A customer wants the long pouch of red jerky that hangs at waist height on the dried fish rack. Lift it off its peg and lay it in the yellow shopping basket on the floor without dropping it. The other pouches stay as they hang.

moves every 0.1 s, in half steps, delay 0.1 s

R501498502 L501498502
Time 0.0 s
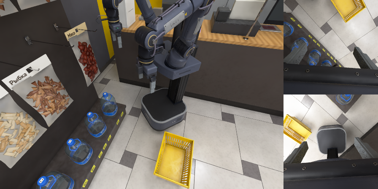C547 R456602459500600500456500590110e486529530 L503613368500600500544500410110e562530413

E490495
E466482
E438467
E421458
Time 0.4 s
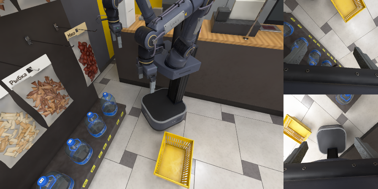C547 R456602459500600500456500590110e486529530 L503613368500600500544500410110e562530413

E426460
E450473
hold
hold
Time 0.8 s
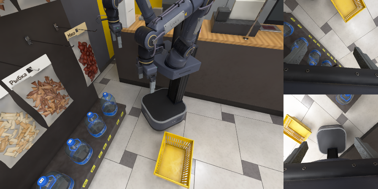C547 R456602459500600500456500590110e486529530 L503613368500600500544500410110e562530413

hold
hold
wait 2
R499498524500504500500 L488500516498508499490
R494496548500508500500 L473500530495516496500
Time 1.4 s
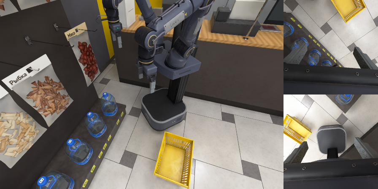C547 R456602459500600500456500590110e486529530 L503613368500600500544500410110e562530413

R489492576500512500500 L458500546493524492500
R487490595500516500500 L448502556492532491500
R487490602500518500500 L444504563490536490500
R484490603500518500500 L442504564489536492500
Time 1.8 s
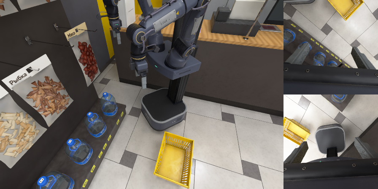C547 R454601473500600500464500593110e490527541 L495614376505600495528494404100e558530413

R484490600500518500500 L445504564489534492500
R482492599500518500500 L447506565489534492500
R479490599500518500500 L445506568489536492500
R478490598501518498500 L447504568489536492500
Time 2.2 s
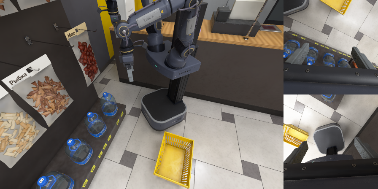C547 R450599495500600499477501597110e498525556 L482615390509598485501485401100e549531415

R476490597503518500500 L450504568488534493500
R474490600502518501500 L451506570488534493500
R473490597500518500500 L452506572488534493500
R470490595500518500500 L452506572486534495500
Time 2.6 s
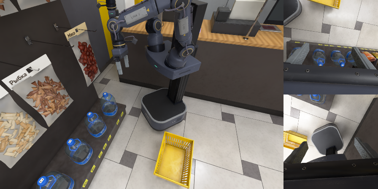C547 R444597516500600500490500600110e505525564 L470617405510596473474477406100e538533419

R467492592502516501500 L455506571486534495500
R465490591502516501500 L457506572486534495500
R462490591500518500500 L457506575485536494500
R462490589500518500500 L458506574484534495500
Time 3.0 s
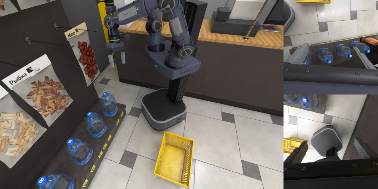C547 R437596537500600500503500600110e509525567 L460618421505592462449469419100e527535426

R459490589503518500500 L459506576485534497500
R457490588503518500500 L460504578485534497500
R457490585502518501500 L461504576485532497500
R456490587500518503500 L460506578484534495500
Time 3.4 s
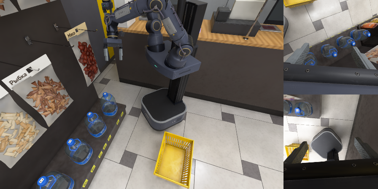C547 R428594557501600500517500599110e505526566 L450620437497587450430463439100e518538436

R461492576500516500500 L463504577482534497500
R468492563500512500500 L463502577484534498500
R474492548502510501500 L463500577484534498500e471526553
R482494534502508501500 L464500575483532500500
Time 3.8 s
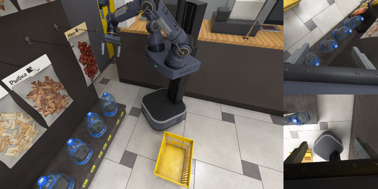C547 R418592574501600499529501596110e496527564 L441621455486580442416459464100e510543449

R491496518 L463498574483532500500
L461496576483534500500
R503498500 L461494576483534500500
L460492575482534501500
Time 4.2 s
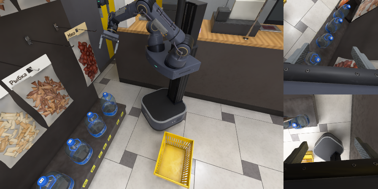C547 R415592579500600500532500595110e492529563 L432621472472572437410458492100e505549462

L458490574480534500500
L459488572482532501500
L459486569482532501500
L459486566482532501500
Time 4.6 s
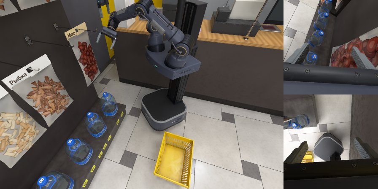C547 R415592579500600500532500595110e493529563 L423619488456563436411459520100e503555475

L458486564480532500500
L456484562479532502500
L456484557479532502500
L456486550479532502500
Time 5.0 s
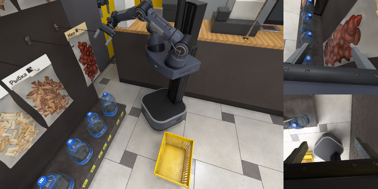C547 R415592579500600500532500595110e493529563 L413616503441554440419464547100e502563486

L452486542477532501500
L451486533477530501500
L456488522480526500500
L466490512486518499500
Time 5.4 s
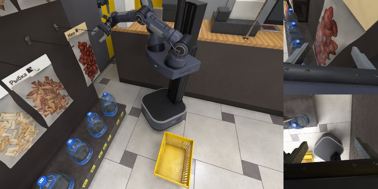C547 R415592579500600500532500595110e493529563 L402613512428544446433475569100e501571492

L483492503493510500500
L496496499
hold
hold
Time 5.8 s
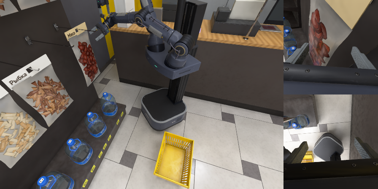C547 R415592579500600500532500595110e493529563 L397612514424541450439480577100e500574493

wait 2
R504496498 L504498498
R507496498 L507496498
hold
L504498498
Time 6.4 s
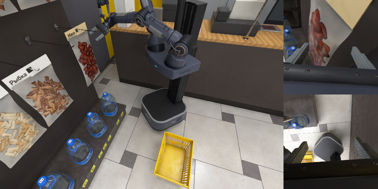C547 R416592579500600500532500595110e493529563 L397612514424541450439480577100e500573493

hold
hold
L490496497494506501500
L475494494489512502500
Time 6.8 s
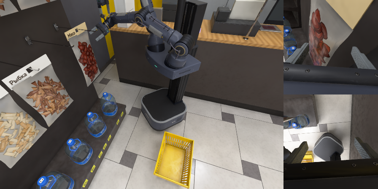C547 R416592578500600500532500595110e493528563 L397612514424541450439480577100e500573493

L460494483486514499500
L452494474482516497500
L452496464480516497500
L456498458482514497500
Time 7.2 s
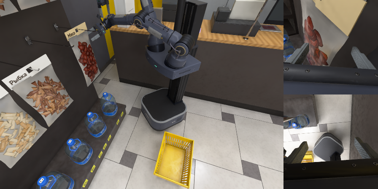C547 R416592578500600500532500595110e493528563 L389611511419537454447489584100e498577491

L467498463487510498500
L479496472491506498500e485512479
L492498484
L499498492
